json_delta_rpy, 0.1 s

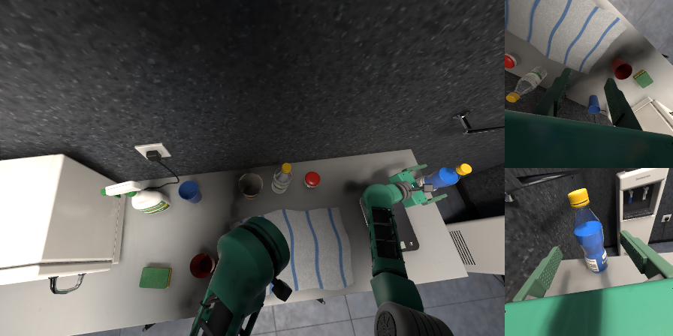R 242 -692 148, -8 -98 -17, -100 8 0, 104. L 254 -22 306, 0 0 -100, -8 100 0, 58. Base. Head -22 68. Camera 253 -21 864, 35 -14 -93, -37 -93 0

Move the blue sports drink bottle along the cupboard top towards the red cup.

{"left": {"position": {"x": -1.5, "y": -12.8, "z": 1.6}, "rotation": {"roll": 0.2, "pitch": 0.1, "yaw": -3.8}}}
